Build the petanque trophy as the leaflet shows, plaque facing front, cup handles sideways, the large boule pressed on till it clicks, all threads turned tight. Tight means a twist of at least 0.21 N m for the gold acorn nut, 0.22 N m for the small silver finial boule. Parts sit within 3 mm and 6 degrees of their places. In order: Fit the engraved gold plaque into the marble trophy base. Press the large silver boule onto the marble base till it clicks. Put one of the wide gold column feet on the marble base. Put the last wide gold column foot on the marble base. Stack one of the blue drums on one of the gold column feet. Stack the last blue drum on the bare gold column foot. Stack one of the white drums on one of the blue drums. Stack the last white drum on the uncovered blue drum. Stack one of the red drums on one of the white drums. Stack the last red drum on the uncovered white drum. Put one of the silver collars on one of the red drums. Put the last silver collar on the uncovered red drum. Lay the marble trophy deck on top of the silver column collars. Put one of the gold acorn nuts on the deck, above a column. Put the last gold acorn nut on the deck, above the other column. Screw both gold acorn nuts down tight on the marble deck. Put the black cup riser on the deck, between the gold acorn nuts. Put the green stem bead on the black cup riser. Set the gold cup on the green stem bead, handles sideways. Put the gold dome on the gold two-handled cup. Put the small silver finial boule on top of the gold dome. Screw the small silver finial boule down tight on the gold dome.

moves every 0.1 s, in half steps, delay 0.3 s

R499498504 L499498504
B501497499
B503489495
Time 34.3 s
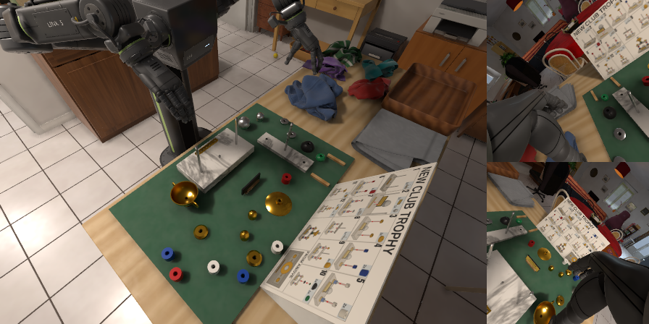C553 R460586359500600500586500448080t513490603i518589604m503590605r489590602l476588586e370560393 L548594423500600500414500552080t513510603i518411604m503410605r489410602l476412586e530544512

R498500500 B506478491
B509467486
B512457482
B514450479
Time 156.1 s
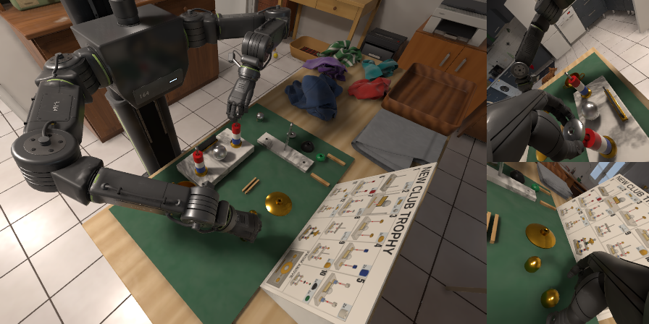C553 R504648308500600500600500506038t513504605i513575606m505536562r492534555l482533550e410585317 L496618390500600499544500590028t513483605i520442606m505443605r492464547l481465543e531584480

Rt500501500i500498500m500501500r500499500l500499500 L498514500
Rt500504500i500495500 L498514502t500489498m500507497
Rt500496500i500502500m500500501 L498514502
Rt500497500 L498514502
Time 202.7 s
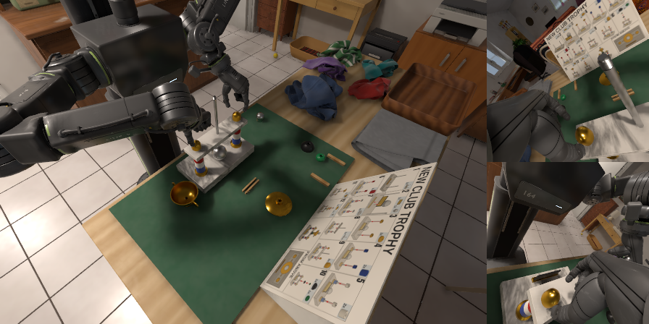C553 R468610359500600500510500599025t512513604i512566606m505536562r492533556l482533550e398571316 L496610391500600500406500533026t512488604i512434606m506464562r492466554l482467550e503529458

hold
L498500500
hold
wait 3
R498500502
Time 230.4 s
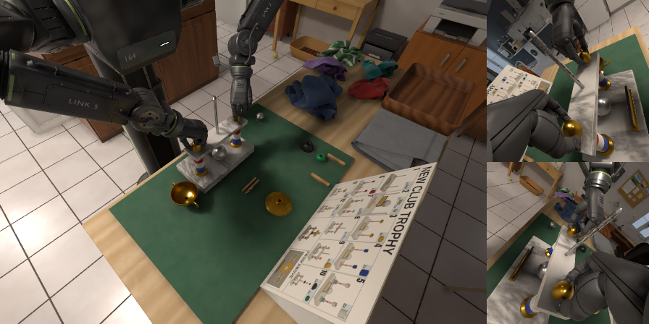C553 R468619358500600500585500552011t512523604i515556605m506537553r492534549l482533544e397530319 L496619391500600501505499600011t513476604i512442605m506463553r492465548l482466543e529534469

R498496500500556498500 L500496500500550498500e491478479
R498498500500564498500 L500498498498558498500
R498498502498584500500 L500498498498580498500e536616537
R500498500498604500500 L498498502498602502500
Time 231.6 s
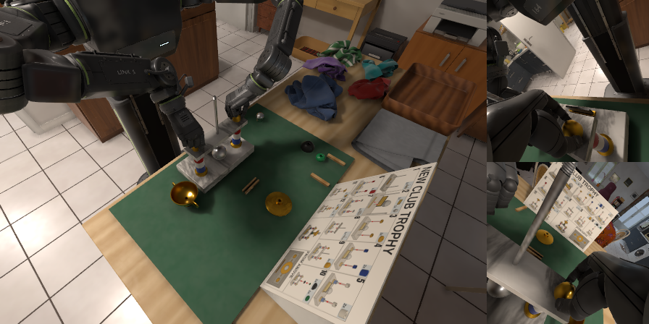C553 R468619359500600503562503421011t512524604i512557606m506538553r491536547l481536542e413540320 L496619391501600500600499506011t514477604i513444605m506463553r491464547l482465543e531550460

hold
hold
hold
hold
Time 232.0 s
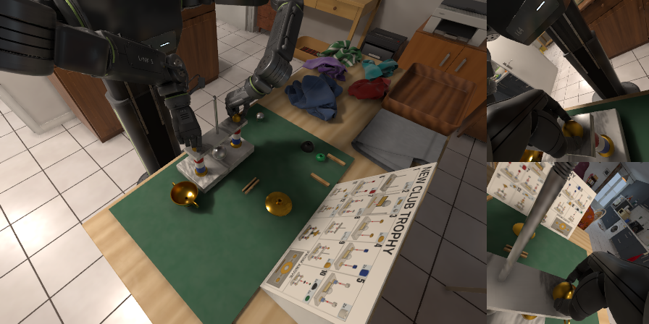C553 R468619358500600501543500410011t513523604i512556605m506538553r491536547l481536542e424532328 L496619391500600500599500485011t513477604i513444605m506463553r491464547l482465543e530550453

hold
hold
R494498501
hold
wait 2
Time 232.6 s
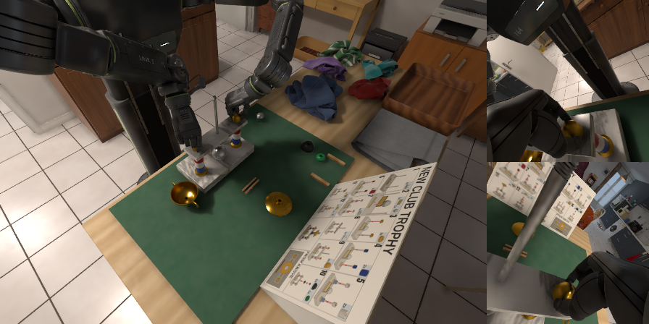C553 R468619358500600500543500410011t513523604i512556605m506538553r491536547l481536542e424532329 L496619391500600500599500484011t513477604i513444605m506463553r491464547l482465543e530550453

R496496501500494500500t501510497i502489497e499490504 L496498501500494500500t499490497i501510497
R496496501500484500500t500501500i500499500e495476507 L496498501500482500500t500499500i500501500
R496498501500446500500t500499500i500501500e469468494 L496498501500444500500t500501500i500499500
R496498503502404500500t500499500i500501500e424488464 L498498502500404500500t500501500i500498500
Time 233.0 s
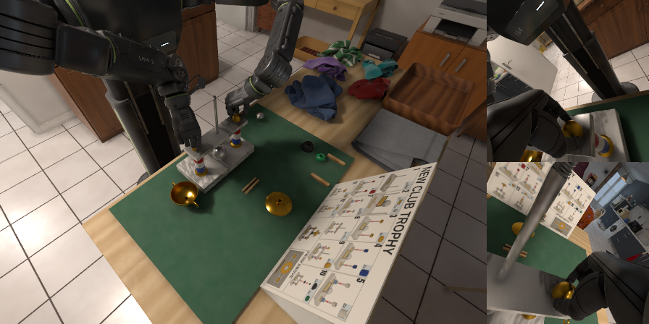C553 R468619358500600500543500410011t514523604i512556605m506538553r491536547l481536542e424532329 L496619391500600500599500484011t513477604i513444605m506463553r491464547l482465543e530550453

R496498503502372500500t499498500i500501500e373528431 L498498502500372500500t500501500i500498500
R496498501500358498500t499498500i500502500e343560419 L498498500498358500500t501502500i500498500
R494498499499368496500t498494500i500506500m500499503r500500501l500499501e349570433 L498496498498368502500t500505500i500495500m500501503r500501502l500500501e499460575
R495498497499384494500t499496500i501506499m500500505r500498505l500498504e374558453 L496496499496384503500m500501506r500502505l500502504
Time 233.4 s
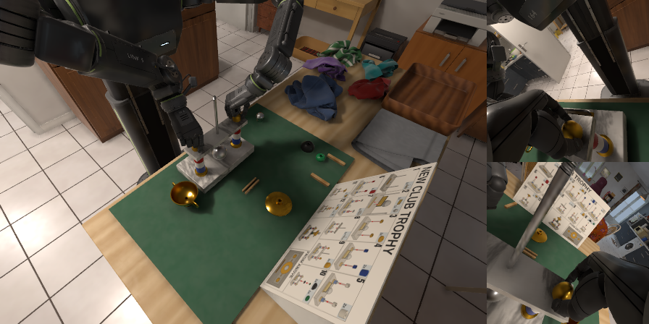C553 R468619359499600501568501427015t515520604i512559606m506538553r491536547l481536542e421528328 L496619391501600501599499515015t513480605i513441605m506463553r491464547l482465543e531549458

R497496496499398496500t499497500i501503499m500500505r500499504l501497504e407538473 L496496501496400503500i500497500m500501506r500500504l500501503e487438520
R500496498499412496500m500500505r500498504l501499504e439520486 L494496503496414503500m500500505r500500502l501502504e487444508
R500496500501426496500i500499500m500500504r500498503e465502495 L494494503496428503500i500501500m500500504r500500502l500500502e493476511
R500498500501436496500m499500504r500499503l500500503e490482503 L492494503498440502500e503516522
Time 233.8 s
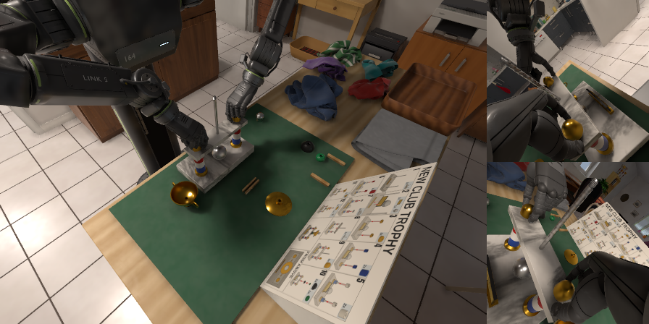C553 R467619359498600500599502486022t514516604i513564605m506537556r491535550l481534545e399536317 L497619391502600502566498575021t513484605i513436606m506464557r491466550l481466545e531543469

R500498502502444498500 L496496501498446502500l500500501e510548531
R500498502502446500500e540428529 L498498500498446500500r500500502l501500501
R502498500500448500500r500500501e547430530 L500498500498446500500e509562521
R504496499500444498500 L500498502498440500500l500500501
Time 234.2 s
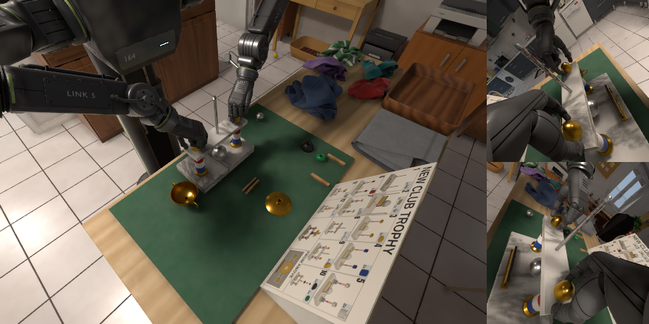C553 R467619358499600500596501527022t513515604i513564605m505537562r491533554l482533549e392538316 L496619391500600501533499594022t513485605i513437606m506464562r491466553l481466548e529537472

R504496497499436496500e485564480 L500498500498432500500r500500501l500500501
R500498500500428498500r500501501e469610466 L500498498498426498500
R496498501502418498500 L498498498498420498500
R494498501502400500500 L498498498500400498500r500501501e502518427
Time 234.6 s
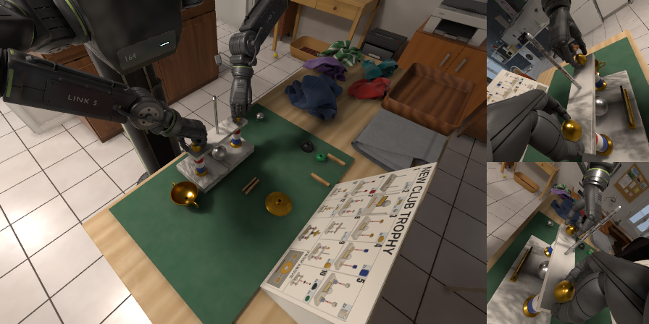C553 R468619358499600500585501553022t513515604i513564605m505537562r491533555l482533549e397529319 L496619391500600501504499600022t513485605i513437606m506464562r491466554l482467549e531546475

R496498503504378499500 L498500500500378500500e493486382
R499496504504360499500 L496500501500362500500e467412325
R499496504504354499500e602532518 L498498500500356498500l500501501e431358298
R499496504504380497500 L502496502499382494500e421360327
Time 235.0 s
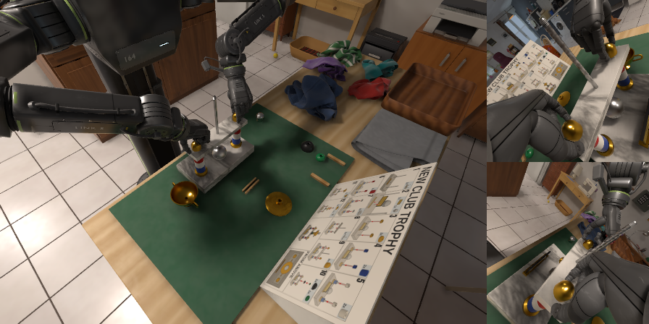C553 R468619358499600498553502585022t513515604i513564605m505537562r492534556l482533550e394544315 L496619391499600501459499591022t513485605i513437606m506464562r492466555l482467549e532552471

R498496502504418499500 L507494503501418492500e433400384
R499498504502456500500
L503496506501480496500
R501500504498492500500 L503498506
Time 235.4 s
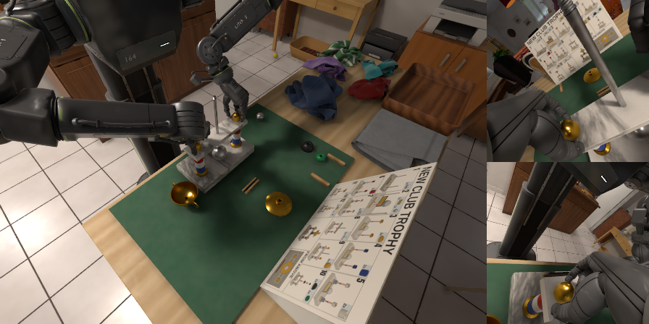C553 R468619358500600500485500599022t513515604i513564605m505537562r492534556l482533550e406551316 L495619390498600500410498544022t513485605i513437606m506464562r492467556l482467550e526537445

hold
hold
hold
hold
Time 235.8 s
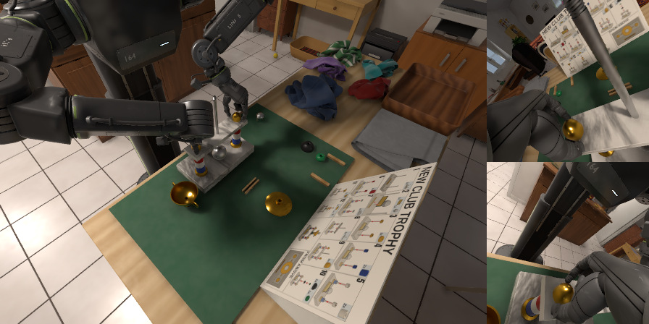C553 R468619359500600501472499596022t513515604i513564605m505537562r492534556l482533550e410552318 L496619391500600500405500532022t513485605i513437606m506464562r492467556l482467550e521531438

R498498502
hold
R500498502
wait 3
R498500502500502500500t500505500i500496500 Lt500495500i500506500l501500500e495492497
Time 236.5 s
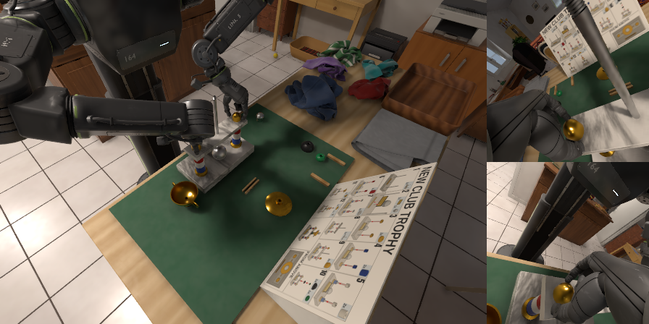C553 R468619358500600500472500596022t513515604i513564605m505537562r492534556l482533550e410551318 L496619391500600500405500532022t513485605i513437606m506464562r492467556l482467550e520531438

R498500502500504500500t500511500i500490500 L498498502500502500500t500489500e491484495
R498500502500506500500t500503500i500497500 L498498500500506500500t500495500i500506500e489480495
R498498502500508500500t500509498i501491498m500500498r500500498l501500499 L498498500500508500500t500495500i500502500e487476496
R498498502500514500500t501515496i502486496m501500497l501500498 L498498502500514500500t500497499i500506499e486472498
R498498502500526500500t501518494i502483494r500500497 L498500502500526500500t501489497i502513497m500500498r500500498l500500498
R498498502500562500500i502484495m500500497l501500498e456488488 L498500502500562500500t502483494i503519494m500500497
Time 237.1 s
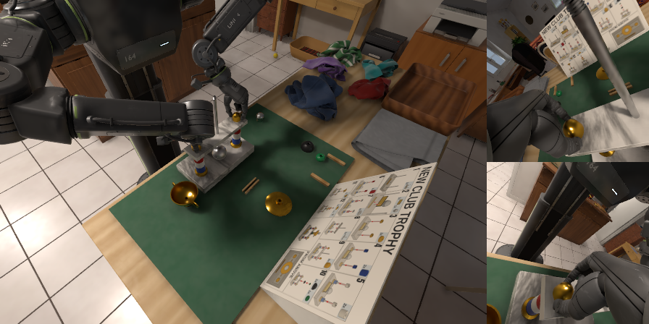C553 R468619358500600500473499596014t513521605i513558605m505537562r492534556l482533550e410552318 L496619391500600500406500533013t513478605i513441606m506464562r492467556l482467550e519529437

R498498502498600500500t502518494i502483495r500500498l500500498 L496500503500600502500t501481494i503520493r500500497l501500498e544514595
R498498502498630500500m500500497r500500498 L496498503500630502500t501481494i503520493m500500497l501500498e567548646
R498498502500640500500r500500498l500500498 L497498505500640500500r500500498e571572670
R498496502502622498500 L499496504496622499500t503481494m500500497r500500498l500500498e549566647
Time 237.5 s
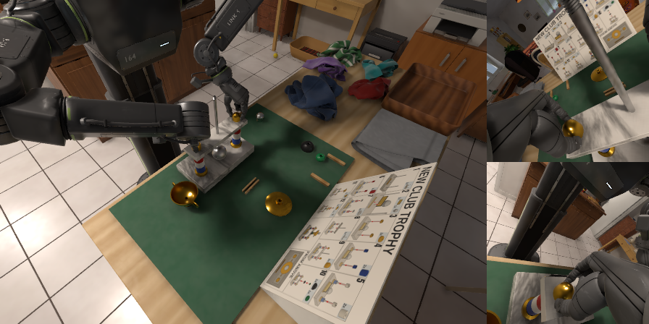C553 R468619358499600500486500599011t512523604i513556605m506537559r492534553l483533547e407551317 L496619391500600500411500545011t513477604i513443605m506464560r492467554l482467549e518525438

R498496502503594495500t503517495m500500498r500500498l500501498 L499496504496596499500t503482494r500500498l500500498e527550605
R498496500501572496500 L498496502496572501500m500500497r500500498e514530573
R498498500502560498500 L498498500498560500500r500500498l500499498e506516546
R498498500500556500500m500500498r500501498l500501499e533414532 L498498500498556502500e502504530
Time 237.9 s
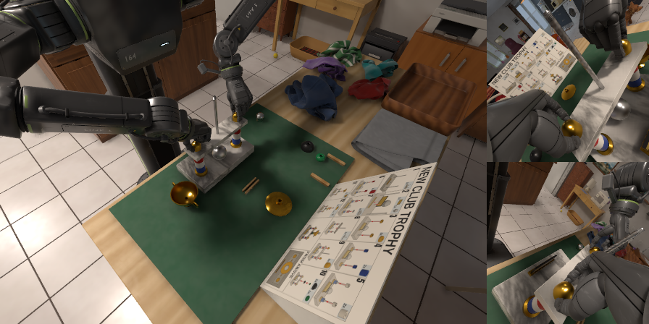C553 R468619358498600499552502585011t513523604i514556605m506537556r492534551l482533545e395544315 L496619391500600502459498591010t512476604i512443605m506464557r492467552l483467547e528533460

R496498503500552502500e528434526 L498498502500554502500m500499498r500499498e498494516
R494498503502550502500 L496498501500552502500e497484507
R497498505502550500500 L496498501500552500500
R496498503502552498500 L494498501500550500500e481444468
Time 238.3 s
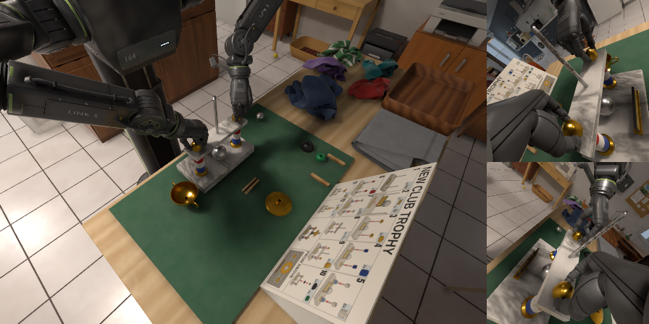C553 R468619358500600500579500561011t514523604i514556605m505537554r492534549l482534544e396533318 L496619391501600501495499600010t512476604i512443605m506464554r492467550l482466544e529536469

R498498500500554498500e460586473 L496498503500550500500r500499499l500499499e476436457
R498498500498554498500 L498496500500548500500e486464470
R498498500498562500500 L498498498498556500500
R498498500498580500500 L498498498498576500500e533608534
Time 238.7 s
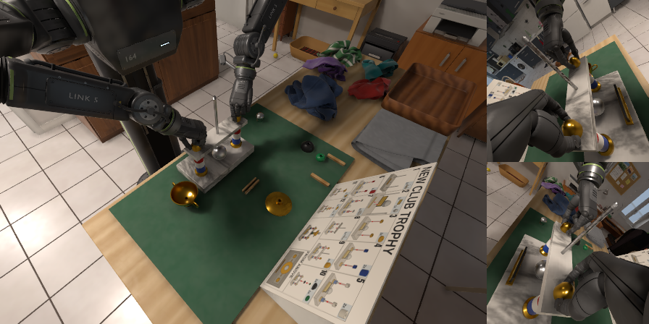C553 R468619359499600501592501538011t512523604i513556605m505537553r492535548l482535543e394534317 L496619391500600501524499597010t512476604i512443605m506463553r492466548l482466544e528532469

R498498500500600500500 L496498503500600500500
R500498500500622500500e571542504 L497498505500622502500r499499499
R498498500500638498500e618504522 L497498505501638504500e511588452
R498498502500646500500e665436555 L496496503499648504500
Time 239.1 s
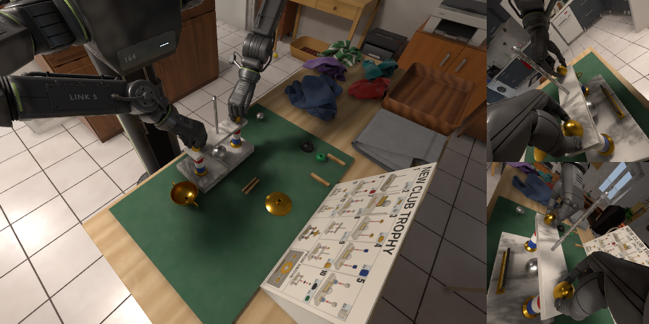C553 R468619359499600500600501507010t513524604i513557605m505537553r492535548l482535543e391544314 L496619390501600501551499586011t513477604i512444605m506463553r492465548l482465543e528533468

R498498502496648501500e689378594 L496496503499650506500e491532392
R498496500494618501500i502482494m500501500r500501499e655382595 L496496503499618504500
R496496499
R496496499494536501500 L496496503500534500500
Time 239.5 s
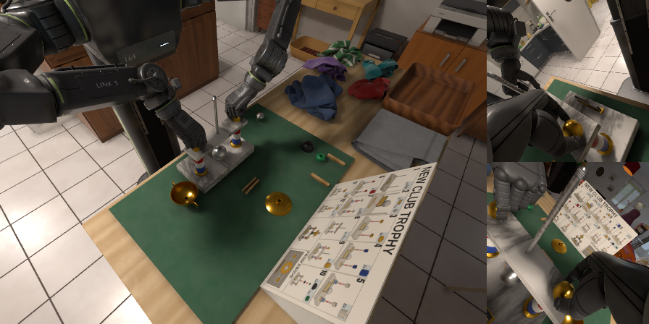C553 R468619359499600503582502443010t513524604i514557605m505537553r492535548l482535543e405546316 L497619391502600501594498535011t513477604i512444605m506463553r491464547l482465543e531549464

hold
hold
hold
R496498501500496500500t502516495i502486495e501488506 L496498503500494500500t502483495i503516495
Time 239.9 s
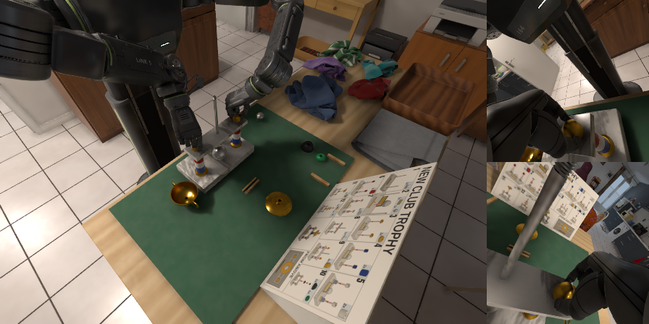C553 R468619359501600501545501411011t513523604i513556605m505538553r492536547l482535543e423532328 L496619391499600500599501486011t513477604i512444605m506463553r491464547l482465543e530551453

R496498501500482500500t501507499i501494499e495472509 L496498503500482500500t500493498i501507498
R496498501500444500500t500499500i500501500 L496498503500444498500t500501500i500499500
R496498503500404500500e422490463 L496498503500402498500t500501500e510484573
R496498503500372500500t499499500i500502500e373530429 L498498502500370498500t501501500i500498500
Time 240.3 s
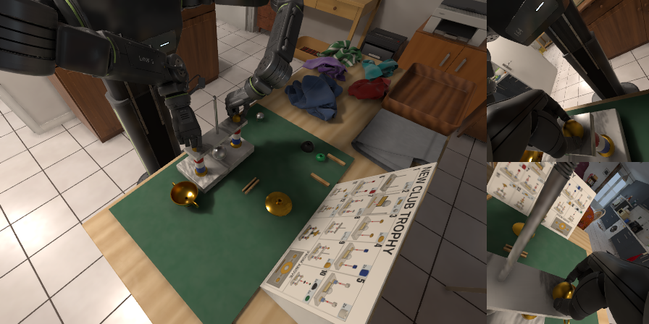C553 R468619359500600500544500410011t514523604i513556605m505538553r492536547l482535543e424531329 L496619391499600500599501484011t513477604i512444605m506463553r491464547l482465543e530551453

R496498503500358500500t499498500i500502500e345560419 L498498502500358500500t501501500i500498500
R496498499500368498500t499495500i500504500e351566432 L498496500498366502500t501504500i500496500
R495498497499384496500t499495500i500505500m500499504r500498502l500499503e378556455 L498496498496382503500t500505500i500495500m500501505r500502502l501502502
R497498496501398496500i500503500m500498506r500499505e409536475 L496496499496396503500t500504500m500501506r500501505l500501504
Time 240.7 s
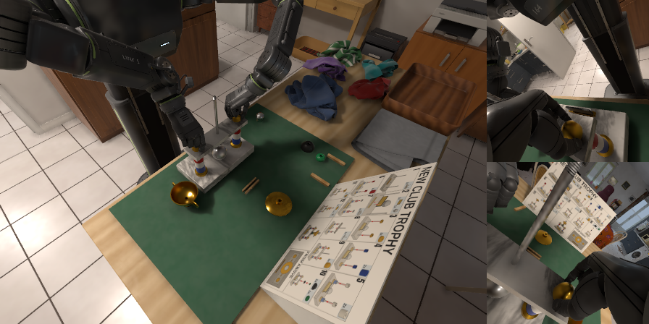C553 R468619359499600501575501434015t514521605i513559605m505538553r492536547l482535543e416529325 L496619391501600500597499524015t512480605i512442605m506463553r491464547l482465543e531549461

R498498500501412496500m500499506r500499504l501498503e439518486 L496494503496414503500i500499500m499501506r500501504l500501503e465386467
R500498500501426496500m500500505l501499504e465502495 L495494505498430502500m499500505e477430483
R500496500501438496500r500500502 L491494505499444504500r500499503l500500501
R500496502502446498500m500500502 L492496503498450502500
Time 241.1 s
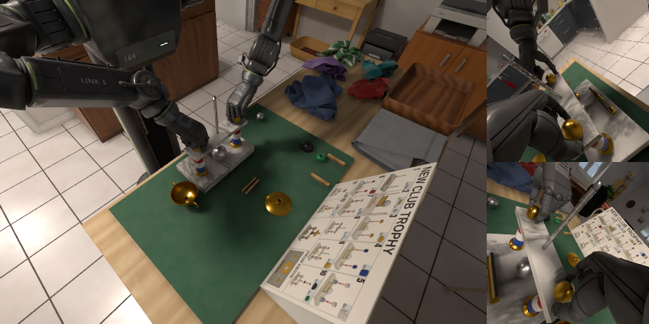C553 R468619359498600500600502494021t513516605i513563605m505537557r492534549l482534545e396537316 L497619390501600501561498579021t512484604i512436605m506464557r491466549l482467545e529537468

R501498504502450500500r500500502l500500501e536434525 L498498502498450500500l501500501e525582547
R502498502500452500500m500500501r500500502l500500501e545430530 L502498502498450500500r500500502l501500501
R504498499500450498500e526474512 L502498502498446500500m500499501l500500501
R504498497497442496500r500500502 L502498500498436498500l500500501
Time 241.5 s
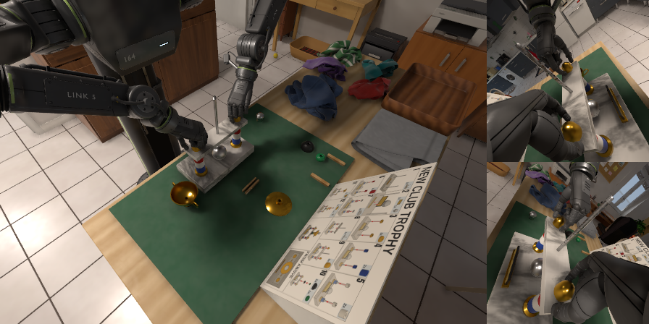C553 R467619359499600500595501531022t513516605i513563605m505537561r492534553l482533549e393536316 L495619391500600502531499595022t512485604i512437605m505464561r491465553l481467547e528532468

R502498500500430498500e467606464 L500498498498428498500r500501501l500500501
R496498501502422500500 L498498498498420498500
R494496499504404499500 L498498498498404500500l501500501e505536449
R494496501504382499500 L498498500500384500500e496512404
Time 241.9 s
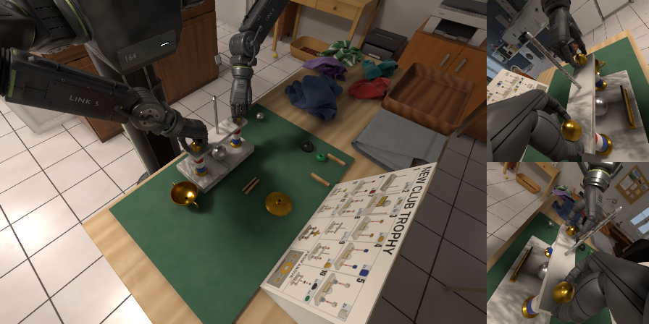C553 R468619359499600499584501555022t513516605i513563605m505536562r492534555l482533550e397530319 L496619391500600501503499600022t512485604i512437605m505463562r491465555l482467548e530543473

R497498505504364497500 L498498500500366500500e477462352
R499498504504352497500e597538516 L498498500500354498500l500500501e442396308
R499498504504372497500 L500496500499372494500e426378321
R498496502504408499500 L502494502501408492500e428398367
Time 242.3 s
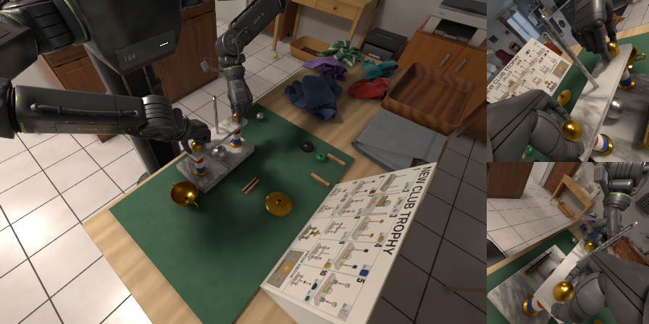C553 R468619358499600499549502587022t513515605i513563605m505537562r492534556l482533550e395547314 L496619391499600501456499590022t512485604i512437605m505463562r491466556l482467549e531549467

R499496504502446500500 L503494504501446494500
hold
R501498504498490500500
hold
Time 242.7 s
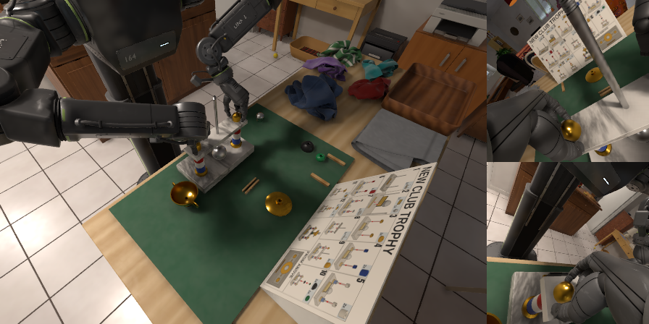C553 R468619358500600501483499598022t513515605i513563605m505537562r492534556l482533550e408552317 L496619390498600500409499542022t512485604i512437605m505463562r491466556l482467550e524534442

L500500502
hold
hold
hold
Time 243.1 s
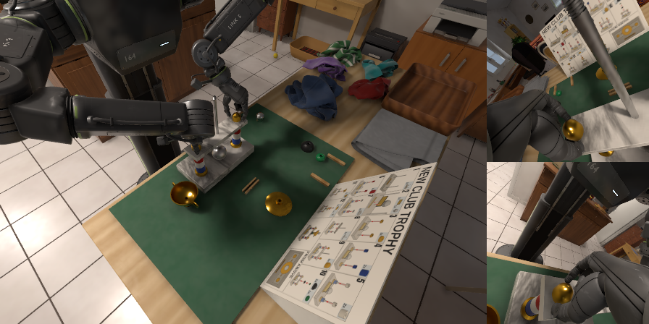C553 R468619359500600501472499596022t513515605i513563605m505537562r492534556l482533550e411552318 L496619391500600500405500532022t512485604i512437605m505463562r491466556l482467550e521531438

R498500502500502500500t500504500i500497500 Lt500497500i500504500e493490495
R498500502500504500500t500509500i500492500 L498500502500502500500t500491500i500509500e489482493
R498500502500506500500t500503500i500498500 L498500502500504500500t500497500i500503500e487478492
R498498502500508500500t500508498i500492498m500500499r500500499l500500499 L498498502500508500500t501491498i501509498m500500499r500500498l500500499e485476494
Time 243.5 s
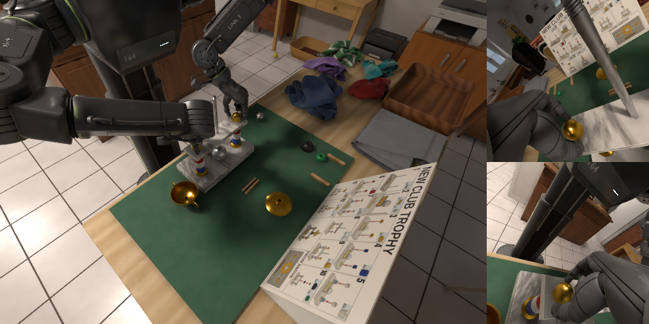C553 R468619358500600500472500596022t513516605i513563605m505537562r492534556l482533550e411552318 L496619391500600500405500532022t512485604i512437605m505463562r491466556l482467550e521531438

R498498502500512500500t501515496i502486496m500500497r500500497l500500498 L498498502500514500500t501486496i502515496m500500497l500500498e485472496
R498498502500526500500t501519494i502482495l501500498 L498498502500526500500t501491498i502510498r500500497l501500498
R498498502498562500500m500500497r500500498l501500498e456490488 L498498502500562500500t500492498i501511497m500500497l501500498
R498498500498600500500t502519494m500500497r500500498l501500498 L496498503500600500500t500491498m500500497r500500498l501499498e546514596
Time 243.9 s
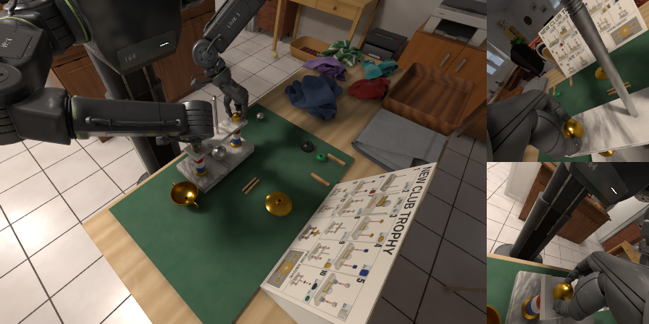C553 R468619358500600501475499597013t513522604i513557605m506537562r492534555l482533549e410552317 L496619391500600500406500534013t513478604i513442605m505463562r491466555l482467550e519528437

R498498502500630500500i502483495r500500498l500500498 L496498503500630500500t501490498r500500498e567548644
R498498502500640500500m500500497r500500498l500500498 L497498505498640500500t501488497i502513497m500500497r500500498l500500498e571572670
R498498502502622498500r500500498l500500498 L499498504496622501500t503487497i503516496r500500498l500500498e549566645
R498496502504594497500 L500498502496596499500t503486496i503518495m500500498r500500498e530550609
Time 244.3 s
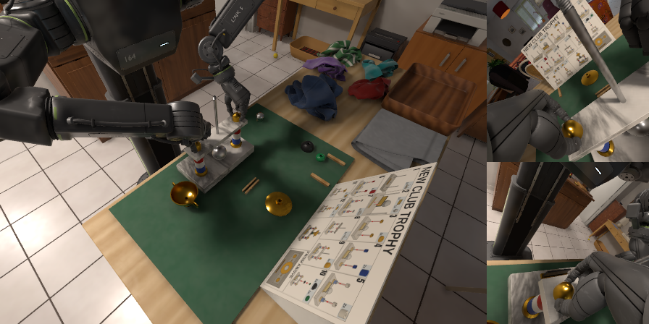C553 R468619358499600499509501600011t512523604i513557605m506537558r492534552l483533547e405550316 L496619390499600501423499564012t512477604i512442605m505463558r492466552l482466547e520525441

R498498500504572497500m500500498r500500498l500501498 L500498500496572501500t503485495i504520493m500500498r500499498l500500498e514532573
R500498500502560498500 L498498500498560500500m500500498r500499498e507518548
R500498500500556498500e535406533 L498498500498556500500t502484495m500499498l500499498e502504530
R496498503500552500500i503483494m500501499r499501499l500501499e533422530 L496498503498554500500i502518494r500499499e499494518
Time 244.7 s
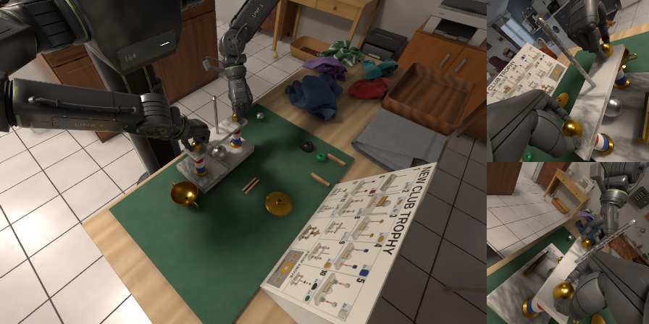C553 R468619359499600499566501575011t513523604i513556605m506537555r492534550l482533545e394542315 L496619391500600501476499597011t513476604i512442605m505463555r492466550l482466545e528534463

R494498503502550500500 L496498503500552502500e497484507
R497498505502550502500 L496498503500552502500
R496498503500552500500 L494498501500552502500t504484495r500499499e481444468
R498498500500554498500r500501499e462584473 L496498501500550500500e476436457
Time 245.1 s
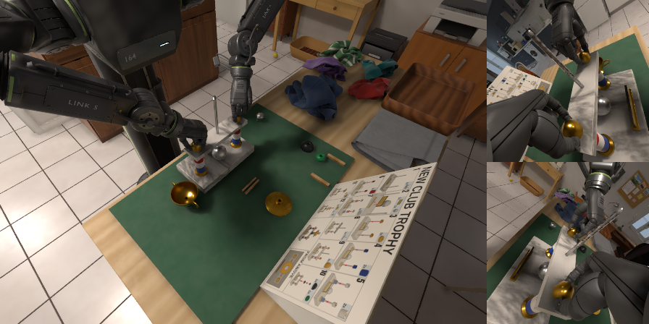C553 R468619358500600500585500552011t514523604i513556605m506537553r492534548l482534543e397530319 L496619391501600500506500600011t511476604i514443605m505462553r492465548l482465543e529536470

R498498500498554498500e469582478 L498496500498548500500e485464468
R498498500498562498500 L500498498498554498500
R498498500498580500500 L498498498500576498500e533608532
R500498500500600500500 L496498501500600500500
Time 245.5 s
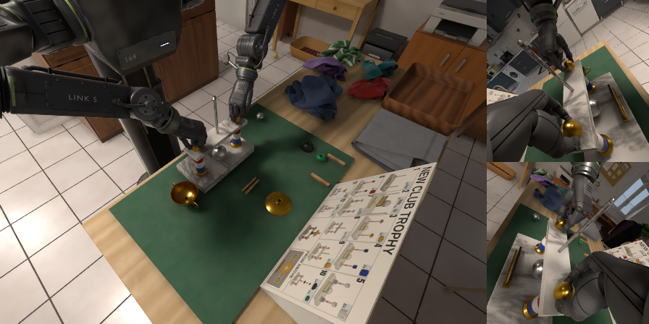C553 R468619359499600501596501528011t511523604i514556605m506538553r491535547l482535543e392537316 L496619391500600501534499594011t511476604i514442605m505462553r492464547l482465543e527530467

R500498500500622500500t504516495r500501500e576532505 L497496505501622504500
R500498500500636498500e620498523 L497496505501638506500e512590454
R498498502500646500500e665430555 L497496505499648506500
R498498502496648501500e689376594 L496496503499650504500e491530394
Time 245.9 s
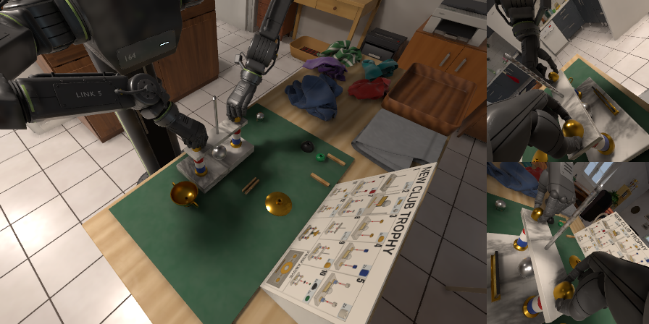C553 R468619359499600501599502486011t511524604i514557605m506538553r492535547l482535543e392547314 L497619390502600501568497574012t513477604i514444605m505462553r492464547l482465543e530539469

R498496500494618499500e655382595 L496496503499618504500
R496496499492574499500 L496496503498574502500t503482494i501517495
R496496499
L496496503500512500500
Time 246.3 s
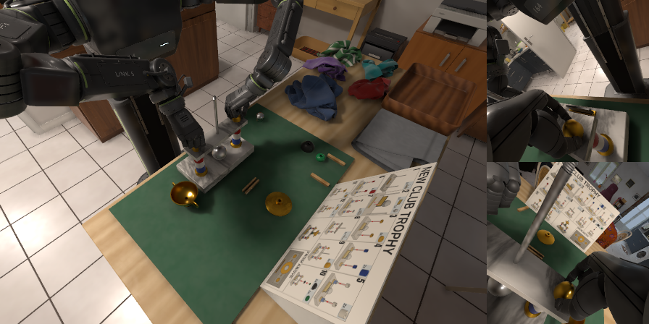C553 R468620359499600504563503422011t512524604i513557605m506538553r492536547l482535543e412541320 L496619390501600500600499506012t513477604i514443605m505462553r492464547l482465543e531550460

R496498501498506502500
hold
hold
hold
